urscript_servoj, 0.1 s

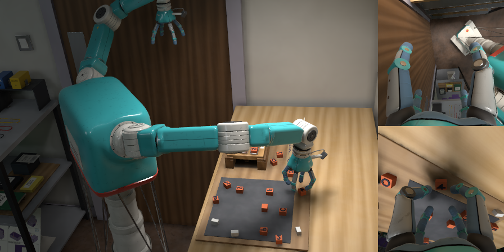R joints 86 65 -103 63 -66 75 -25, 532 -466 55, -9 2 -100, -83 -55 7, 51, tips 0 -32 123, 32 0 123, 0 32 123, -32 0 123. L joints 126 72 -88 85 -56 111 -47, 420 301 419, 0 0 -100, 0 -100 0, 126, tips 0 73 123, 73 0 123, 0 -73 123, -73 0 123. Torso joints 445. Base. Camera -295 -1533 1092, 33 80 -50, 89 -44 -11
servoj([1.5031, 1.1404, -1.7936, 1.0997, -1.1520, 1.3069, -0.4300]) # right
rq_move(152) # right
set_thumb([0.000, -0.032, 0.123]) # right
set_index([0.032, 0.000, 0.123]) # right
set_middle([0.000, 0.032, 0.123]) # right
set_ring([-0.032, 0.000, 0.123]) # right
servoj([2.2040, 1.2547, -1.5312, 1.4818, -0.9708, 1.9329, -0.8150]) # left
rq_move(0) # left
set_thumb([0.000, 0.073, 0.123]) # left
set_index([0.073, 0.000, 0.123]) # left
set_middle([0.000, -0.073, 0.123]) # left
set_ring([-0.073, 0.000, 0.123]) # left
set_torso([0.445])
set_base([0.000, 0.000, 0.0000])

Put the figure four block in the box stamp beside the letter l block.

servoj([1.4872, 1.1313, -1.7929, 1.0935, -1.1545, 1.2924, -0.4322]) # right
set_middle([0.000, 0.031, 0.123]) # right
set_ring([-0.031, 0.000, 0.123]) # right
